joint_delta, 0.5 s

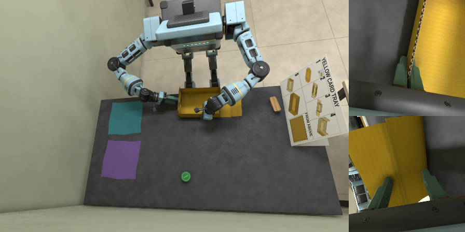R joints 92 66 -75 114 -51 44 24, 456 -156 867, 5 88 -47, -2 -47 -88, 56. L joints 110 23 -84 84 -86 70 -35, 559 17 822, -3 -42 -91, -100 5 1, 3. Torso joints 343. Base. Camera 1021 102 2036, -36 -20 -91, -2 98 -21

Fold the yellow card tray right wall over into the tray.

R617455428527359526689501 L492498493501486485506497 B500500500
